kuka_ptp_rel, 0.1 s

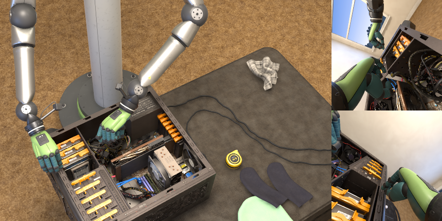R joints 36 6 -21 30 102 -23 -93, 704 -129 678, 37 24 -90, 78 44 44, 0, tips 11 46 120, 23 46 124, 4 54 126, -13 51 122, -27 53 110. L joints 43 23 -84 64 0 -10 32, 602 51 670, 45 1 -89, -48 85 -23, 16, tips 17 -25 106, 17 -68 108, 7 -44 74, -10 -41 66, -22 -39 60. Camera 1533 134 2211, -57 6 -82, 3 100 5

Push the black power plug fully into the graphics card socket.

R: PTP_REL {A1 -0.03, A2 0.02, A3 -0.05, A4 0.09, A5 -0.04, A6 0.03, A7 0.09}
L: PTP_REL {A1 -2.81, A2 -1.07, A3 5.04, A4 -2.44, A5 -3.67, A6 5.19, A7 -2.26}
L: GRIP(16.0)
